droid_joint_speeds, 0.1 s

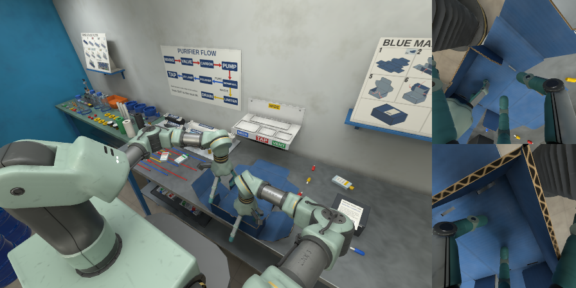R joints 74 19 -95 99 -137 96 112, 456 -30 15, 2 4 -100, -51 86 2, 123, tips 0 -40 143, 99 58 125, -45 27 147. L joints 83 27 -86 98 -133 111 102, 497 102 121, 0 0 -100, 38 92 0, 105, tips 0 33 147, 98 -57 127, -30 -17 147. Torso joints 393. Base. Camera 22 -254 784, 63 50 -59, 57 -82 -8

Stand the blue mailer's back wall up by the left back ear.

[0.00, 0.00, 0.00, 0.00, 0.00, 0.00, 0.00, 0.16, 0.000, 0.000, 0.000, 0.000, 0.000, 0.000, 0.000, 0.000, 0.000, 0.12, -0.35, -0.08, -1.18, 0.16, -0.13, -0.76, 0.27, 0.000, 0.000, 0.000, 0.000, 0.000, 0.000, 0.000, 0.000, 0.000, 0.000, 0.000, 0.000, 0.00]
